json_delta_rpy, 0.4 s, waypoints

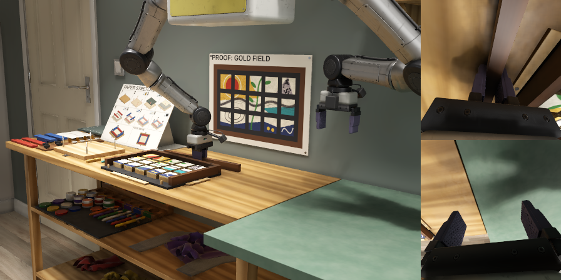R 290 -171 218, 0 0 -100, 0 -100 0, 94. L 307 414 16, 0 0 -100, -100 -7 0, 18. Base. Camera -960 -847 446, 71 68 -19, 69 -72 0

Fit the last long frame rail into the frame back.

{"right": {"position": {"x": -0.1, "y": -0.1, "z": 0.0}}, "left": {"position": {"x": -5.6, "y": 0.2, "z": 37.1}, "rotation": {"roll": 0.1, "pitch": -0.1, "yaw": 0.0}, "grip": 0.00}, "base": {"forward": 0.0, "left": 0.1, "turn_left": 0.0}}
